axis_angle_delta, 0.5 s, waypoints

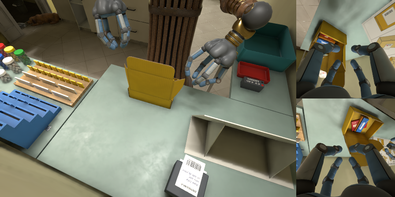R 525 -243 1071, 42 24 -88, 52 72 45, 37, tips 0 -28 179, 28 0 179, 0 29 179, -30 0 179. L 602 100 987, 29 -50 -82, 33 85 -41, 54, tips 0 37 179, 37 0 179, 0 -36 179, -36 0 179. Base. Camera 1066 -53 1463, -57 -6 -82, -12 99 1

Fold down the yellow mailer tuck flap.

right position: 4.8 5.4 4.9; rotation: -0.14 0.49 -0.86 17.6; gripper: 1.8; thumb: 0.0 1.0 0.0; index: -1.1 0.0 0.0; middle: 0.0 -1.1 0.0; ring: 1.1 0.0 0.0
left position: 0.0 0.0 0.0; gripper: 5.4; thumb: 0.0 0.0 0.0; index: 0.0 0.0 0.0; middle: 0.0 -0.1 0.0; ring: 0.0 0.0 0.0
base: 0.0 0.0 0.0
